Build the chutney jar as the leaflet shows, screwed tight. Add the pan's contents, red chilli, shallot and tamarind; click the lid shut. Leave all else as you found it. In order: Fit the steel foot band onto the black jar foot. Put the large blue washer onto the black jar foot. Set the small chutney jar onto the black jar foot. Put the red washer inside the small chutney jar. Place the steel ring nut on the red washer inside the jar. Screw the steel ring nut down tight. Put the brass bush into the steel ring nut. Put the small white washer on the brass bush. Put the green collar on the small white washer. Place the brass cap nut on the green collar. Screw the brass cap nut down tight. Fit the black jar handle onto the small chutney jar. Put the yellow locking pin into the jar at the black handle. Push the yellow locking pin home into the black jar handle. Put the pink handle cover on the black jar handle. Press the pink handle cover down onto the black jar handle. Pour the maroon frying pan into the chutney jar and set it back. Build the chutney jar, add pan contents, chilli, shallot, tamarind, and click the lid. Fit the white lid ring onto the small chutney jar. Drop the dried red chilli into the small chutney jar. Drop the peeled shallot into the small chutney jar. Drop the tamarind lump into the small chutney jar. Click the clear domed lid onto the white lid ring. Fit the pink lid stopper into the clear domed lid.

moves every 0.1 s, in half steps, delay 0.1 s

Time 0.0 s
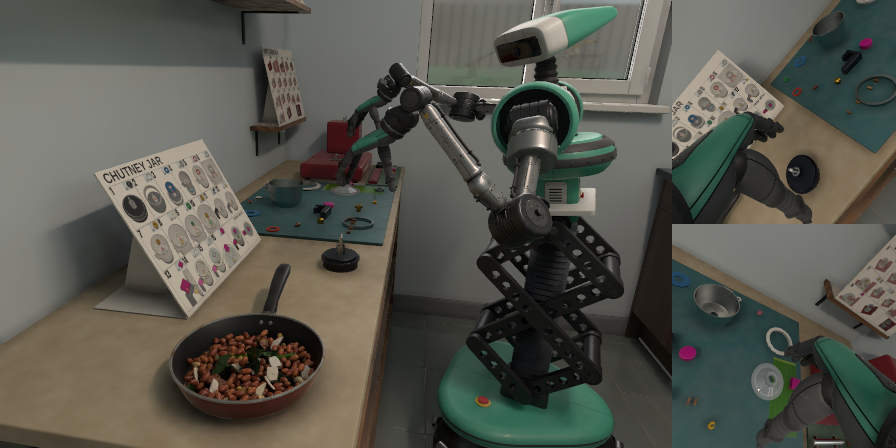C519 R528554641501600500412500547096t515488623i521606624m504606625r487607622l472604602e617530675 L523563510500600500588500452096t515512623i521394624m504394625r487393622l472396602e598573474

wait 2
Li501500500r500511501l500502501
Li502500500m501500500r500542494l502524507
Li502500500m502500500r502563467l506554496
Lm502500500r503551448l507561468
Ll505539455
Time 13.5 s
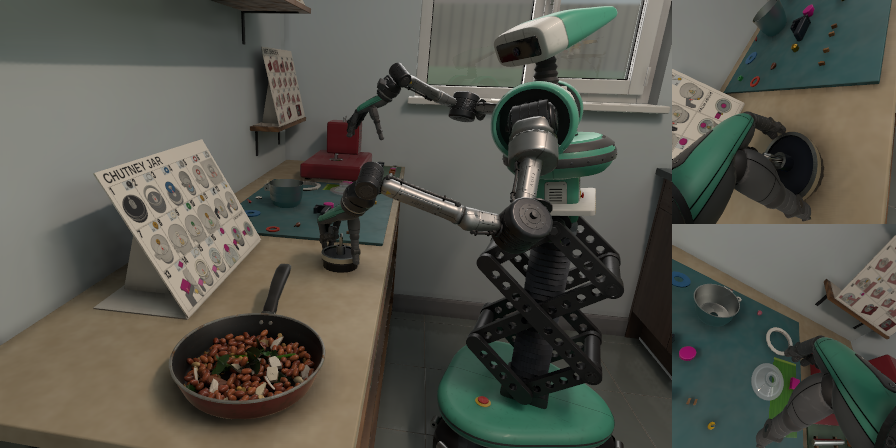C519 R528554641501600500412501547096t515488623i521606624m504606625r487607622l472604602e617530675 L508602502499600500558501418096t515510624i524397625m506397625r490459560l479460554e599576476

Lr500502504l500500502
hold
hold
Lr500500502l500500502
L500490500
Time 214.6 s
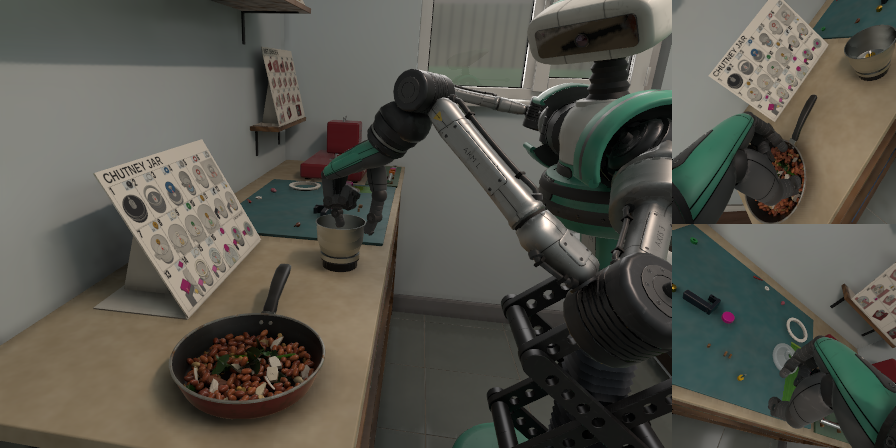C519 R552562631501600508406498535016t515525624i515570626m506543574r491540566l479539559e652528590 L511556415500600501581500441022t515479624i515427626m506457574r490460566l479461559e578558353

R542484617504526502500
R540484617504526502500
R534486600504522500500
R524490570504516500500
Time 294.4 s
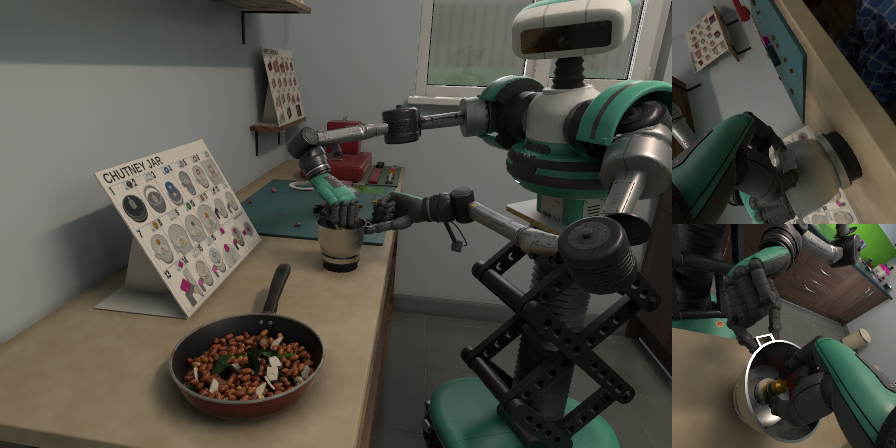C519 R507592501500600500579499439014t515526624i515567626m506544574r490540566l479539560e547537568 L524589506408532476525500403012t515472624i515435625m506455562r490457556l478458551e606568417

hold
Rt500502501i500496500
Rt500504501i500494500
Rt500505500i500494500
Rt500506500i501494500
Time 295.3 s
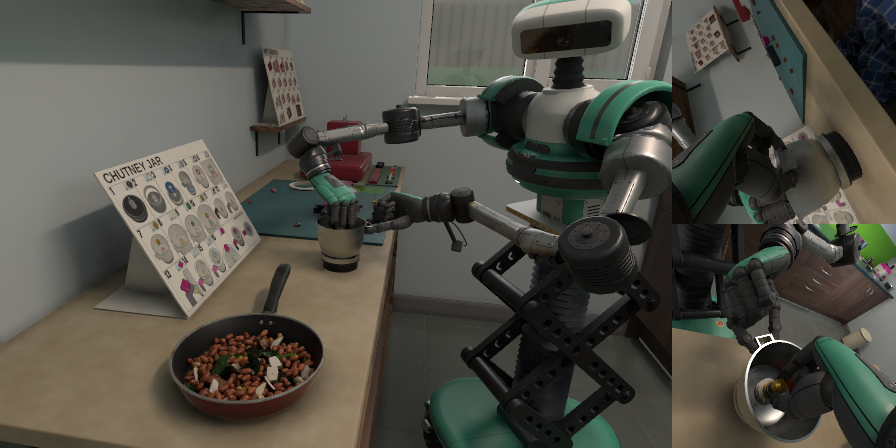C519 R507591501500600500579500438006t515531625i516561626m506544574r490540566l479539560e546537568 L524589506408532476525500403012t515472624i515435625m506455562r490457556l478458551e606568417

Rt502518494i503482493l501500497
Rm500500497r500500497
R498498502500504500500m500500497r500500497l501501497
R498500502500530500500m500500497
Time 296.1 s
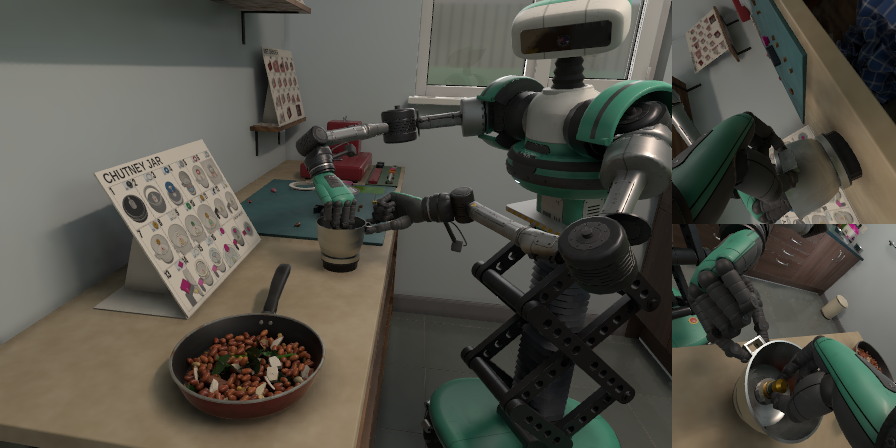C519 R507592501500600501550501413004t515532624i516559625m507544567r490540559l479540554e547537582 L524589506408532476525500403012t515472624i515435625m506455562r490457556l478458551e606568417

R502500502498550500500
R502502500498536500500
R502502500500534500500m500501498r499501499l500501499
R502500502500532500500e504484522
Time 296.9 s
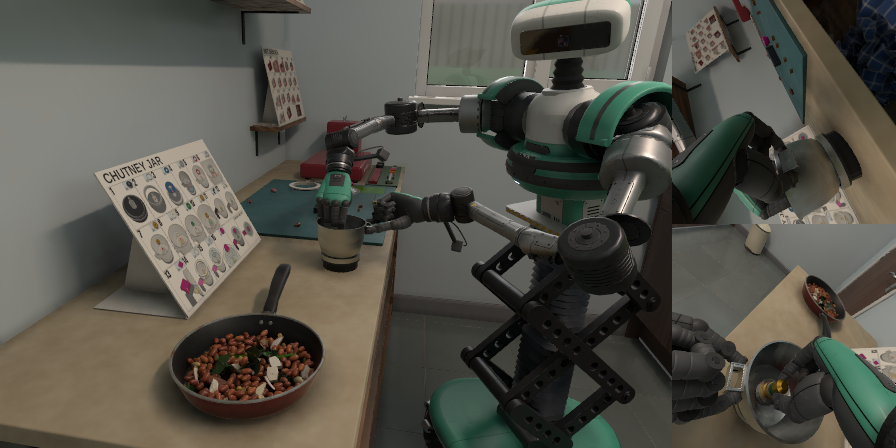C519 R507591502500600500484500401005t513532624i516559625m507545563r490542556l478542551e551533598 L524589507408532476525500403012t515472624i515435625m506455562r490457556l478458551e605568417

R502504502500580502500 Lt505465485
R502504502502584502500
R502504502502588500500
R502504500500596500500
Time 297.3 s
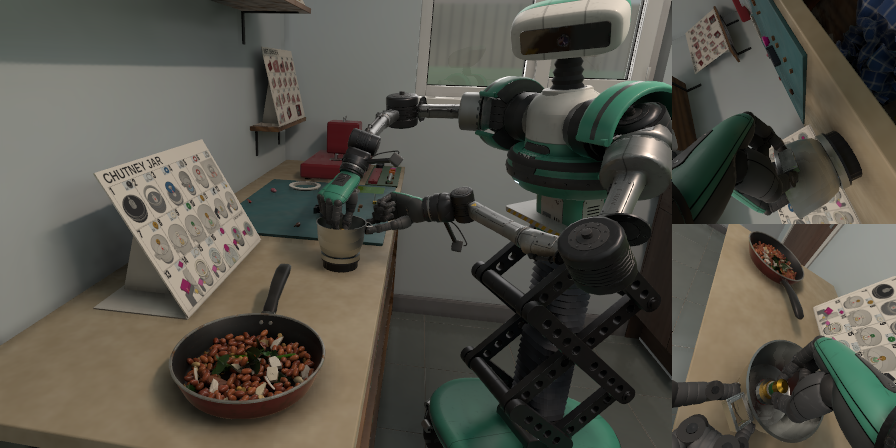C519 R507591502500600500434500425004t514533624i516559625m507545563r490542556l478542551e551529600 L524589507408532476525500403012t515472624i515435625m506455562r490457556l478458551e606568417

R502504500500604502500
R502504500502608502500
R500502500502610500500e480512407
R500502498502608500500
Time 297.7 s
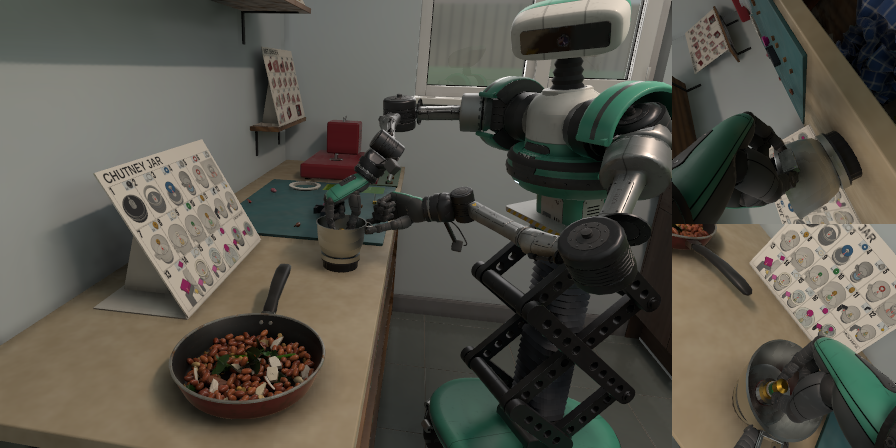C519 R507591502500600499401500488004t514533624i516559625m507545563r490542556l478542551e548531589 L524589507408532476525500403012t515472624i515435625m506455562r490457556l478458551e605568417

R502502498502604500500
R502502498504594500500e499518410
R502502500504576500500t506517494i503484494r500501500e500504426
R502502500502544500500
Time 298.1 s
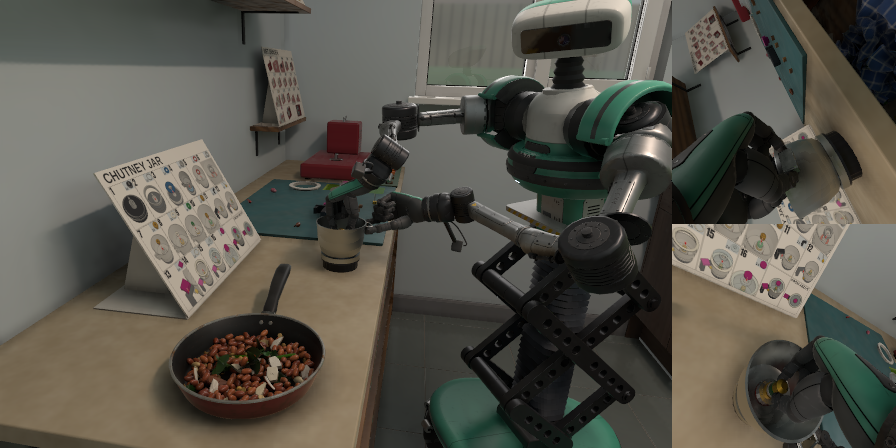C519 R507591502500600499419500559005t513532624i516559625m507545563r490542556l478542551e546534571 L524589506408531476525500403012t515472624i515435625m506455562r490457556l478458551e606568417

hold
hold
Rt506516495i502485495
Rt503508498i501493498
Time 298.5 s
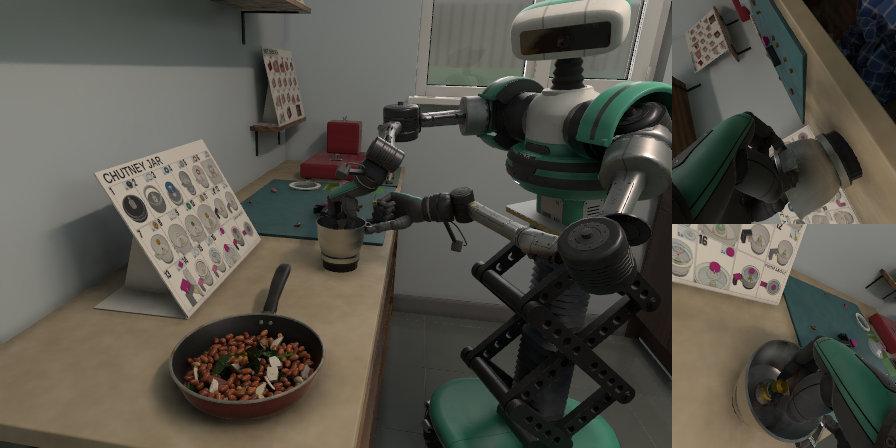C519 R507592502499600500432499573005t514532624i516559625m507545563r490543556l478542551e546534566 L524589507408532476525500403012t515472624i515435625m506455562r490457556l478458551e605568417

Rt499500500i500501500e500488494
Rt500499500
Rt500498500i500501500
Rt501498500i500502500
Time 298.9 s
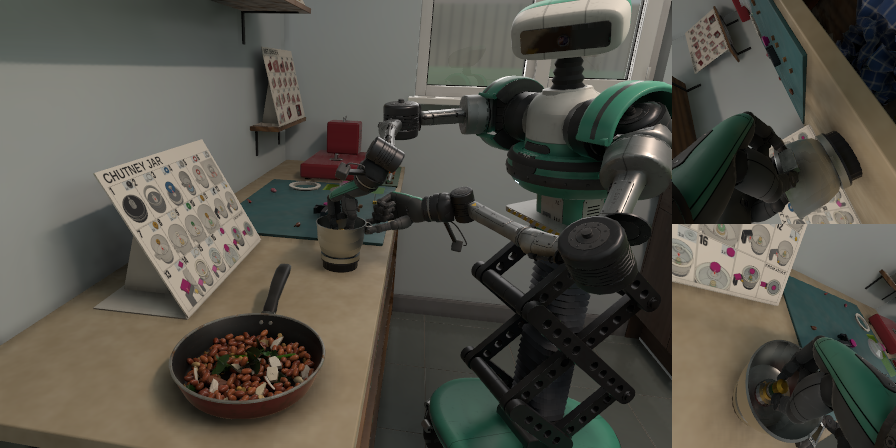C519 R507592502499600500432499573007t513531624i516561626m507545563r490543556l478542551e546532565 L524589506408532476525500403012t515472624i515435625m506455562r490457556l478458551e606568417

Rt501497500i500503500
Rt501495500i499506500m500500503r500500503l500499503
Rt501497500m500499506r500498506
Rm500497506r500499504l501497504
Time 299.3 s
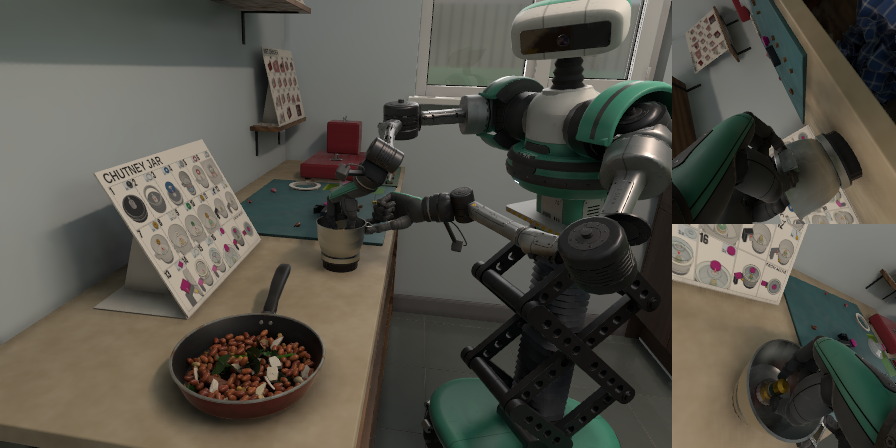C519 R507592502500600500432499573012t514527624i516564626m507545564r490543557l478541552e546533565 L524589506408532476525500403012t515472624i515435625m506455562r490457556l478458551e606568417

Rm500499506r500497504l501498503
R500498500500482500500m499501504r500499504l501499503e497484514
R500498500500452498500m499501504r500498503
R500498502500424498500m500500502r500500502l500500502e497476566
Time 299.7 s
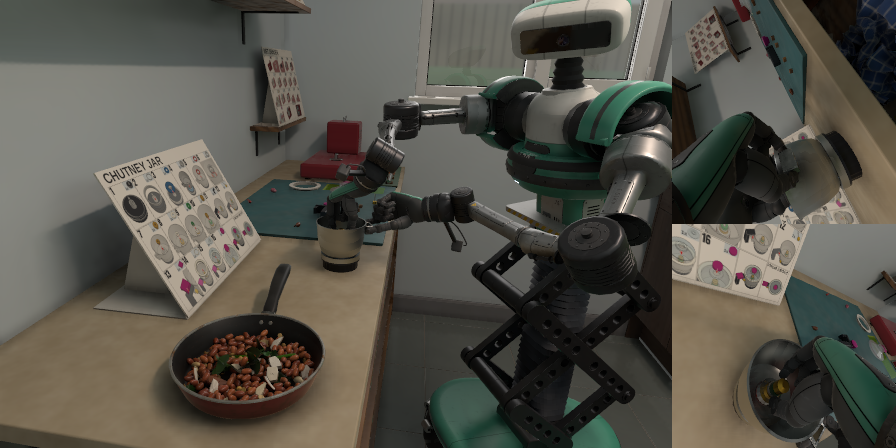C519 R507592502500600500428499570015t515526624i515568626m506544571r490540563l479539557e546532566 L524589506408532476525500403012t515472624i515435625m506455562r490457556l478458551e605568417

R500500502500404498500m500500502r500500502l500500502
R502500500500396498500m500500501
R502498500498394500500
R500498500498392500500
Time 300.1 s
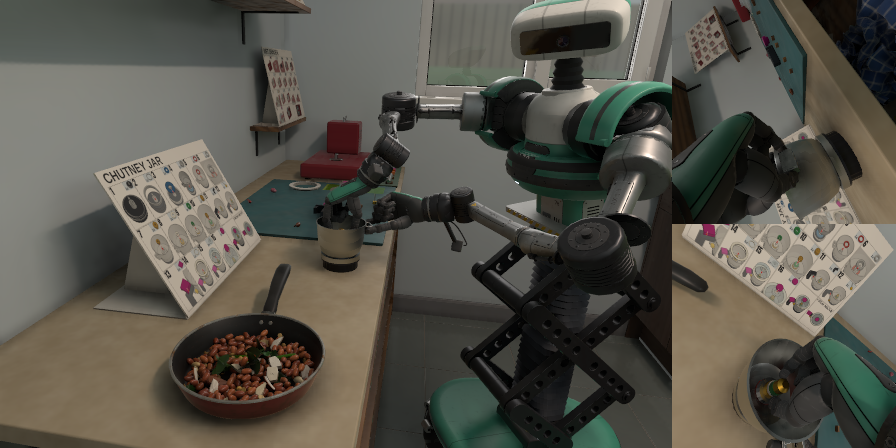C519 R507592502501600501401501513015t515526624i515568626m506544574r490540566l479539559e546528582 L524589507408532476525500403012t515472624i515435625m506455562r490457556l478458551e605568417

R500498500498392498500e522496574
R500498500498398498500
R500498498496408498500
R500500498496416498500
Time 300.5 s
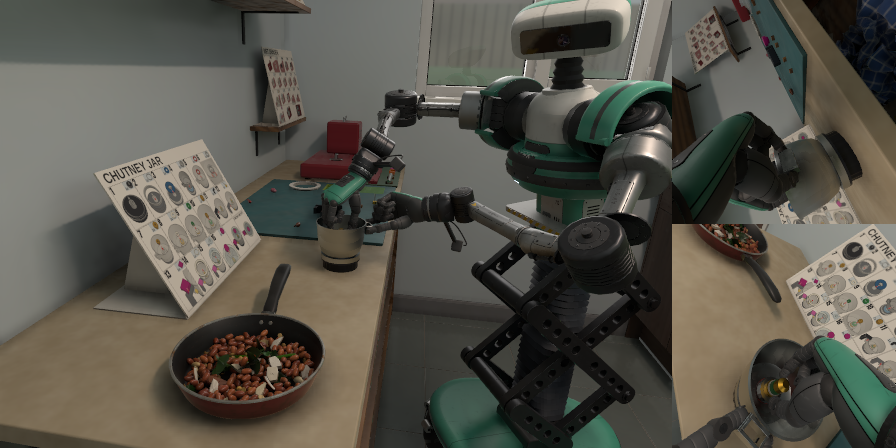C519 R507592502500600502420501440015t515526624i515568626m506544574r490540566l479539559e550527597 L524589507408532476525500403012t515472624i515435625m506455562r490457556l478458551e606568417

R498498498498420500500
R496496500498420500500
R498498498498416498500
R500498498498408498500e491554459
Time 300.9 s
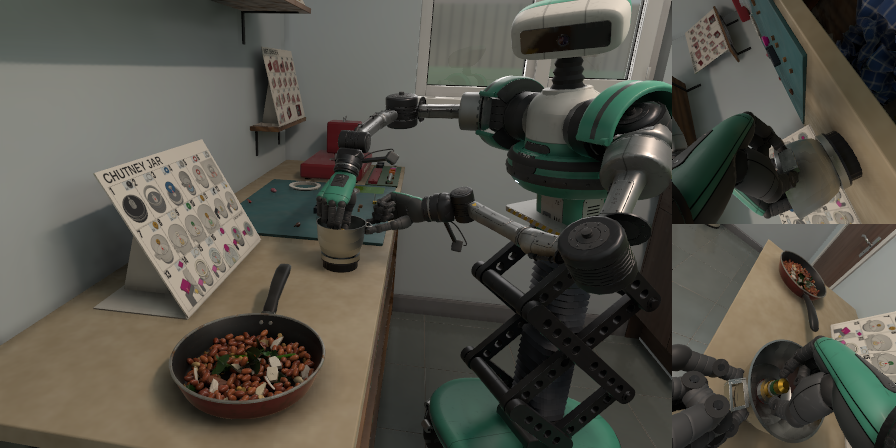C519 R507592502500600501468501405015t515526624i515568626m506544574r490540566l479539559e551530599 L524589507408532476525500403012t515472624i515435625m506455562r490457556l478458551e606568417

R502498498498400498500
R500500500500394498500
R500498498500396500500
R502498498500408500500
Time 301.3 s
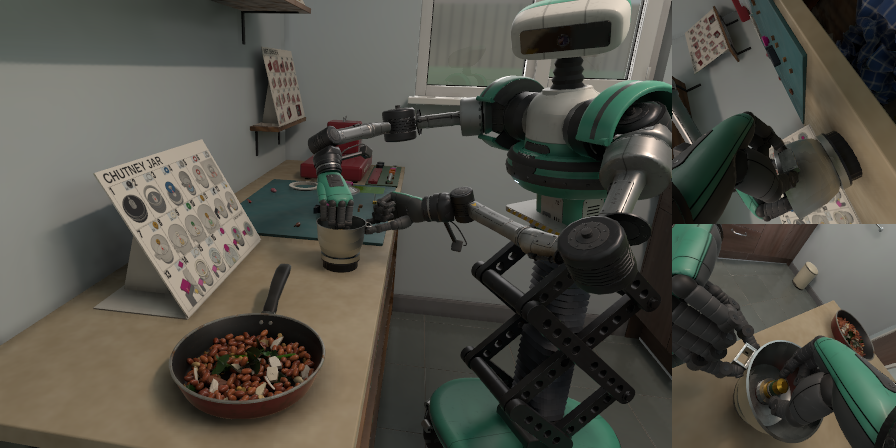C519 R507592502500600501538500407015t515526624i515568626m506544574r490540566l479539559e548539586 L524589507408532476525500403012t515472624i515435625m506455562r490457556l478458551e606568417

R502498500500428500500
R500498500500460500500
hold
hold
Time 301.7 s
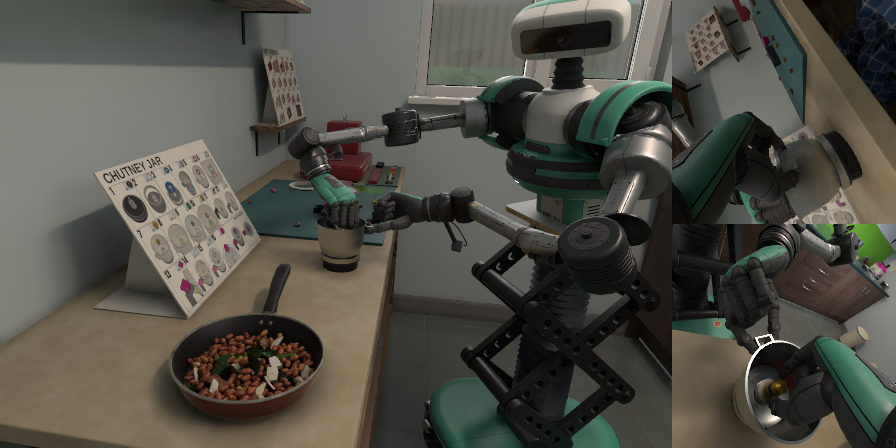C519 R507592501501600499578499438015t515526624i515568626m506544574r490540566l479539559e547538569 L524589506408532476525500403012t515472624i515435625m506455562r490457556l478458551e605568417

hold
hold
Rt500503500i500495500
Rt500504500i500494500
Rt500504500i500494500
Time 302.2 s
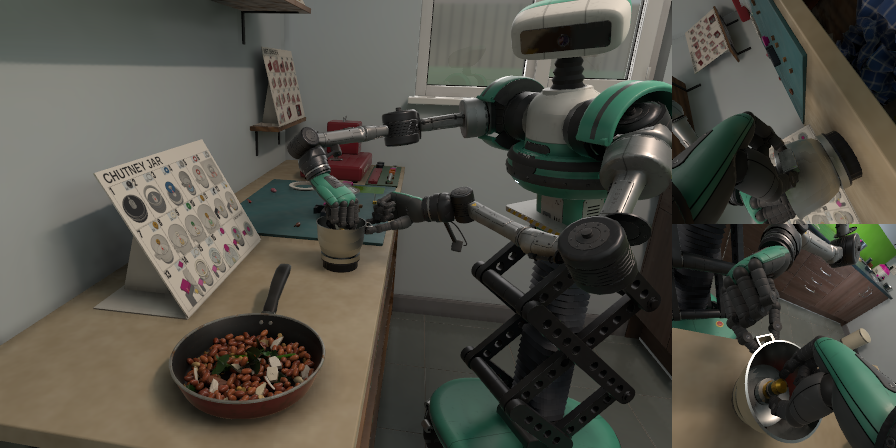C519 R507592501501600500579499438014t515526624i516567626m506544574r490540566l479539559e547538568 L524589506408532476525500403012t515472624i515435625m506455562r490457556l478458551e606568417

Rt500504500i500494500
Rt500504500i500494500
Ri500498499
Rt500504499i501493498
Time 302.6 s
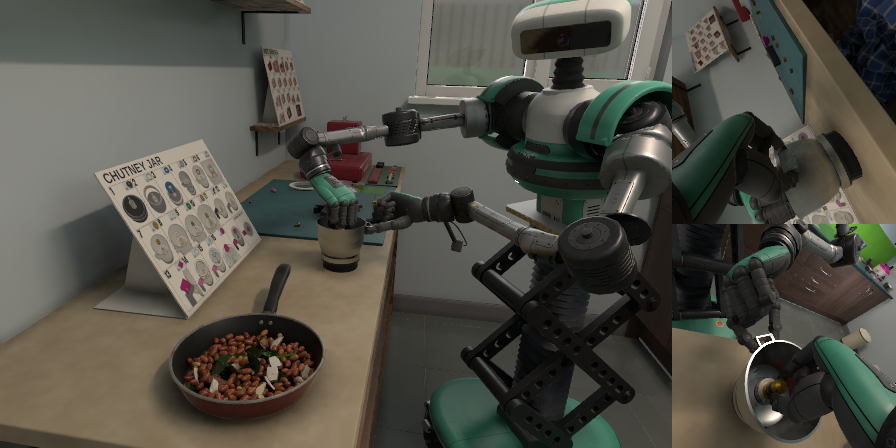C519 R507592501500600500579500438007t515530624i515561626m506544574r490540566l479539559e547538568 L524589506408532476525500403012t515472624i515435625m506455562r490457556l478458551e606568417

Rt501510497i502487496m500500497r500500497l500501498
Rt501516494i503482493l501500497
Rm500500497r500500497l501501497
Rt501517495i503481493m500500497r500500497l501501498
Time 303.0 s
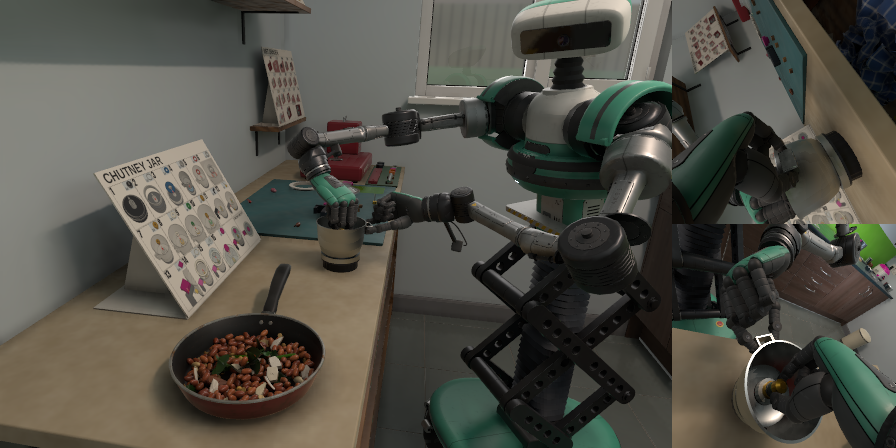C519 R507592501500600500579500438005t515531624i516559626m506544572r490540564l479539557e547538568 L524589506408532476525500403012t515472624i515435625m506455562r490457556l478458551e606568417

Rm500500497r500500497l500500498
R500498502502508500500m500500497r500500497l500500498
R500500502502536500500e500498550
R498502502500566502500m500500497r500501497l500501498
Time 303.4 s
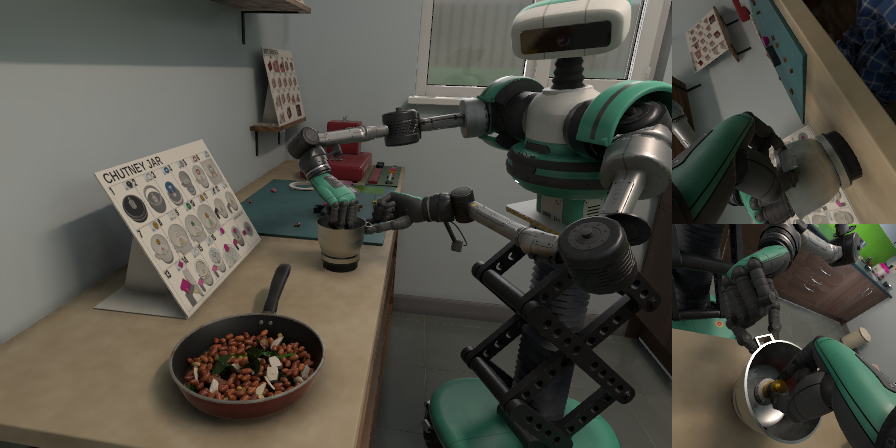C519 R507592501501600500577500437004t515532624i516559626m506544569r490540561l479540555e547538569 L524589506408532476525500403012t515472624i515435625m506455562r490457556l478458551e606568417

R498502504500590502500
R500502504498594500500e516496601
R500502502498570500500t503517494m500500497r500501498l500501498
R500502502498546500500
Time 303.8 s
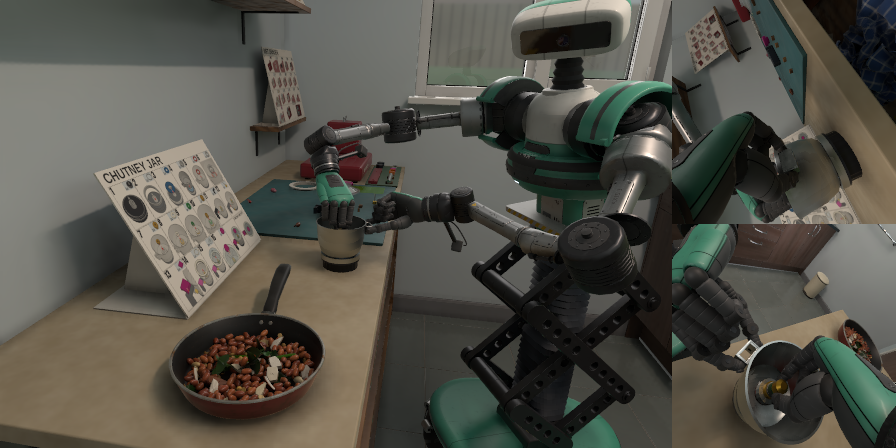C519 R507592501500600501531501405004t513532624i516558626m506544566r490541558l479541553e548538588 L524589507408532476525500403012t515472624i515435625m506455562r490457556l478458551e606568417

R500502502500536500500t505517495i503482493
R502502502500534500500m500501499r499501499
R502502502500532502500
R500504502500532502500
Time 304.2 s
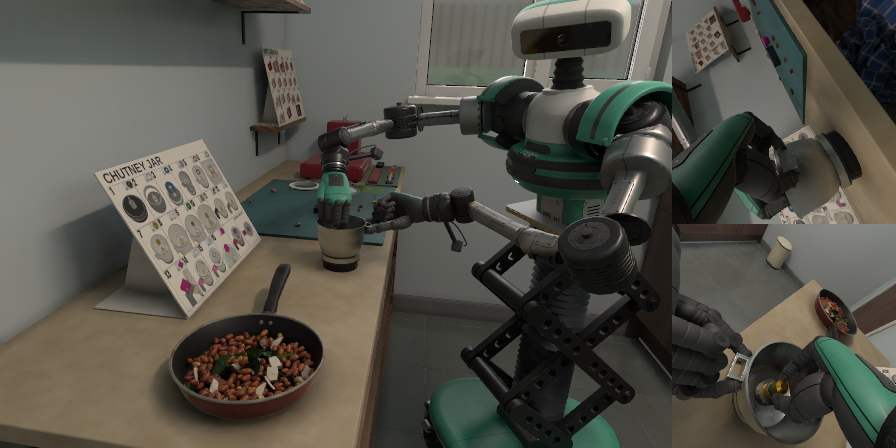C519 R507591501500600500501500400005t513532624i516558626m506545563r490542556l478542551e550537595 L524589507408532476525500403012t515472624i515435625m506455562r490457556l478458551e606568417

R500504502500544500500
R500504502502566500500
R502504502502578500500
R502504502500584500500t506517494r500501500
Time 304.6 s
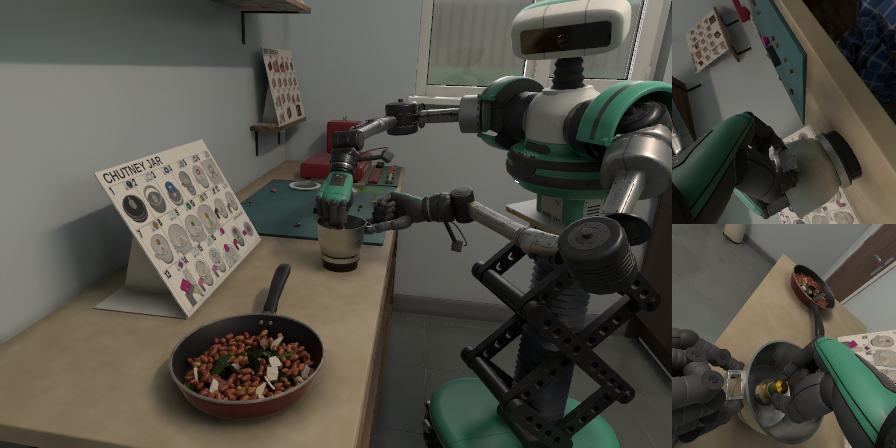C519 R507591502500600500468500405005t513532624i516558626m506545563r490542556l478542551e551534599 L524589507408532476525500403012t515472624i515435625m506455562r490457556l478458551e606568417

R502506502500586502500
R504506502502592502500
R504506500502600500500
R502504500502606502500
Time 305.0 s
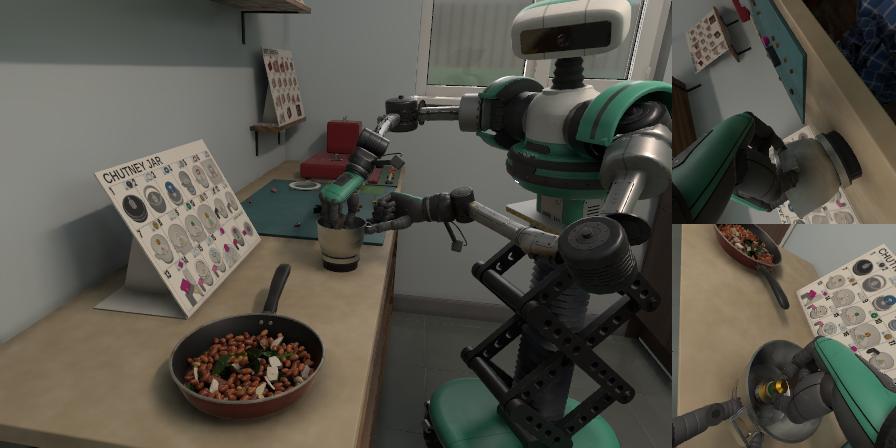C519 R507591502500600500418500442005t514532624i516559626m506545563r490543556l478542551e551532598 L524589507408532476525500403012t515472624i515435625m506455562r490457556l478458551e606568417

R502504500502608502500
R502504498502608502500e482512405
R502504498502608502500
R502504498502600502500
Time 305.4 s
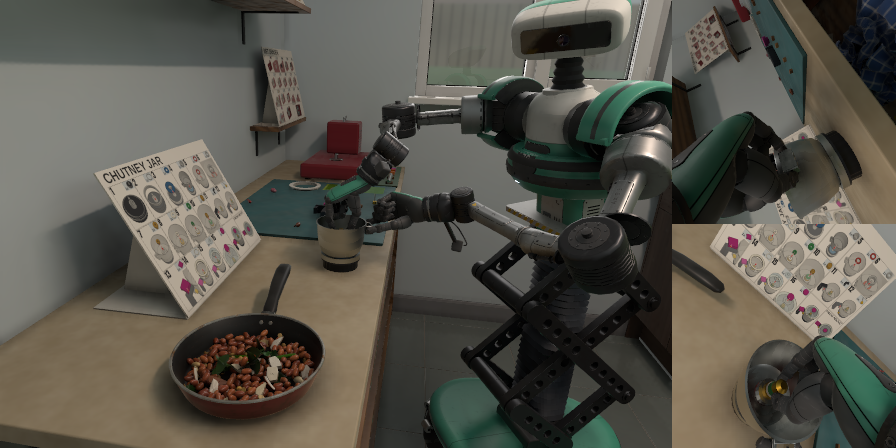C519 R507591502500600500401500516005t514532624i516558626m506545563r490543556l478542551e547535583 L524589507408532476525500403012t515472624i515435625m506455562r490457556l478458551e606568417

R504504498502588500500e499504414
R504502498502562500500e499488436
R502502498502530500500
hold
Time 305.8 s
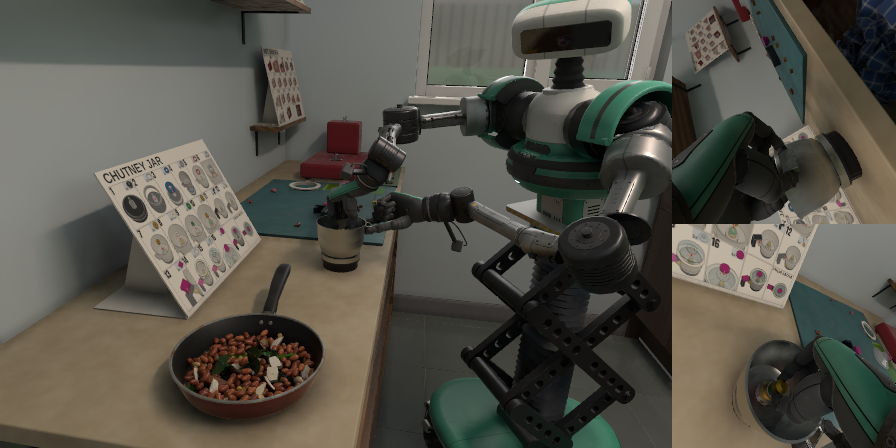C519 R507592502499600500429499571005t514532624i516558626m506545563r490543556l478542551e546536567 L524589507408532476525500403012t515472624i515435625m506455562r490457556l478458551e606568417

R502502498t506517495i503483494
hold
Rt503509498i501491497
Rt499500500i500499500e500490494
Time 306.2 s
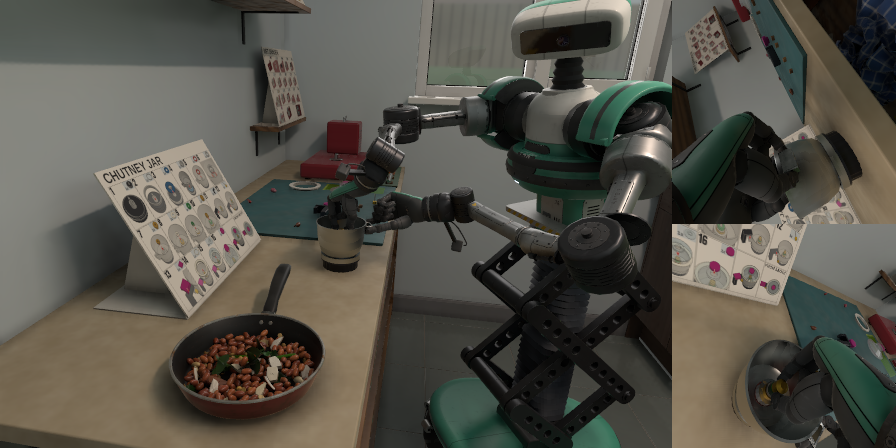C519 R507592502499600501432499573005t515532624i516559626m506545563r490543556l478542551e546536566 L524589507408532476525500403012t515472624i515435625m506455562r490457556l478458551e606568417

Rt500499500i500501500
Rt500498500i500501500
Rt501498500i500501499
Rt500497500i500502499
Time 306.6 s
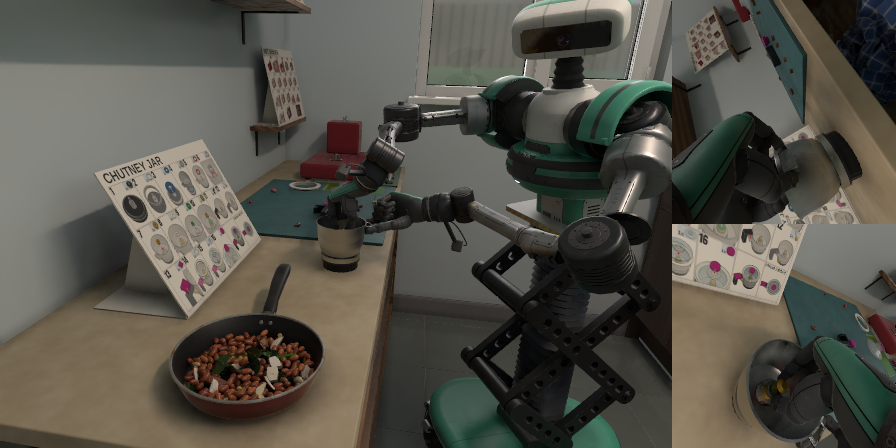C519 R507592502499600501432499573008t514530624i515561626m506545563r490543556l478542551e546534565 L524589507408532476525500403012t515472624i515435625m506455562r490457556l478458551e606568417

Rt500494500i499508499m500498503r500499502l500499503
Rt500496500i499508499m500499504r500498506
R500498500t501499500i500505500m500499507r500499505l501498506
Ri500501500
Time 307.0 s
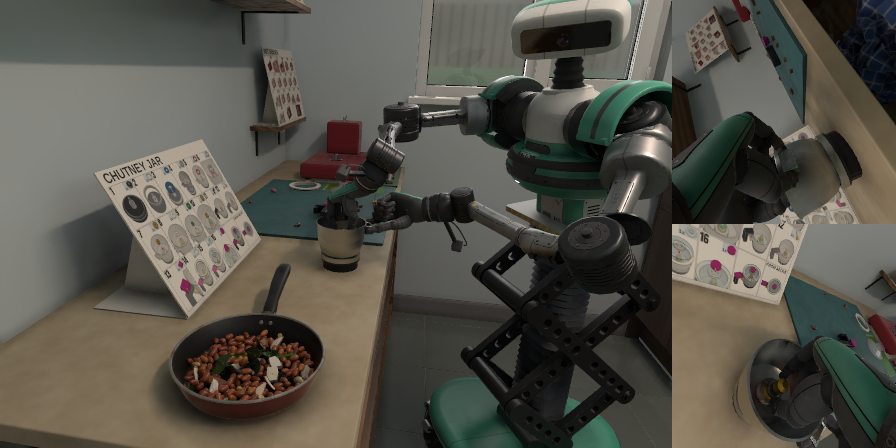C519 R507592502500600501432499573015t514525624i515567625m506544566r490542559l478541553e546534565 L524589507408532476525500403012t515472624i515435625m506455562r490457556l478458551e606568417

R500498500500484500500i500499500m500500503r500500502l500500503e497486512
R500500498500456498500i500498500m500500502r500500502l500500502
R500500500500428496500m500500502r500500502l500500502e497476562
R500500502498406496500m500500502r500500502
